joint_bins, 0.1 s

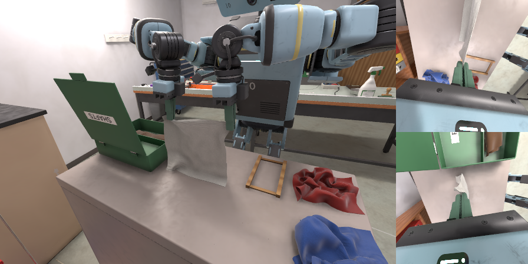R joints 141 34 -113 101 107 -84 145, 501 -188 212, 0 -10 -99, -100 -9 1, 2. L joints 131 12 -98 86 104 -90 -17, 500 18 212, 0 7 -100, -100 1 0, 2. Torso joints 417. Base. Camera 943 169 420, -78 -45 -44, -48 88 -5

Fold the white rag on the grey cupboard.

128 130 127 134 126 130 132 6 127 129 127 134 127 130 133 7 128 128 128 128
